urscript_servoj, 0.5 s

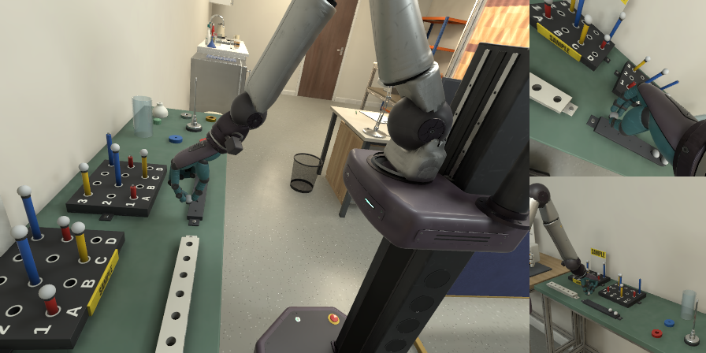R joints 7 36 -4 121 -30 -16 23, 510 -48 911, 0 0 -100, 100 -1 0, 9, tips 16 34 124, 23 58 125, 5 57 125, -10 40 61, -21 40 55. Torso joints 741. Base. Camera 455 516 1283, -17 -87 -47, -98 11 15
servoj([0.1288, 0.6211, -0.0639, 2.1164, -0.5241, -0.2706, 0.3928])
rq_move(232)
set_thumb([0.016, 0.034, 0.124])
set_index([0.023, 0.058, 0.125])
set_middle([0.005, 0.057, 0.125])
set_ring([-0.010, 0.040, 0.061])
set_little([-0.021, 0.040, 0.055])
set_torso([0.741])
set_base([0.000, 0.000, 0.0000])

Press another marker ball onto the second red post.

servoj([0.4497, 0.7031, 0.3348, 1.7553, -0.6969, 0.0987, 0.4214])
rq_move(255)
set_thumb([0.016, 0.048, 0.119])
set_index([0.023, 0.052, 0.123])
set_middle([0.005, 0.049, 0.121])
set_ring([-0.010, 0.041, 0.057])
set_little([-0.021, 0.041, 0.052])
